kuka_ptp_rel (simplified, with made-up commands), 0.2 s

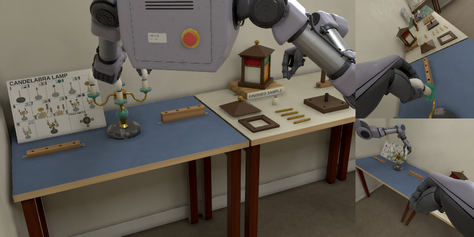R joints 4 47 129 83 -83 -6, 395 -255 376, -21 25 -94, 66 75 5, 0, tips 15 41 124, 21 52 125, 5 49 125, -12 41 60, -27 39 55. L joints 31 25 80 43 -81 -34, 607 396 291, 0 1 -100, -85 52 0, 24, tips 18 -26 124, 22 -66 125, 5 -65 125, -12 -42 56, -28 -40 51. Torso joints 710. Base. Camera -1037 -350 831, 86 31 -40, 32 -95 -5

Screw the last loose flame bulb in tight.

R: PTP_REL {A1 0.10, A2 -0.21, A3 -0.03, A4 -0.11, A5 -0.16, A6 0.00}
L: PTP_REL {A1 0.88, A2 0.24, A3 -1.26, A4 1.39, A5 -0.92, A6 -3.21}
L: GRIP(9.7)
L: SET_thumb({thumb_x -0.8, thumb_y -1.2, thumb_z -0.5})
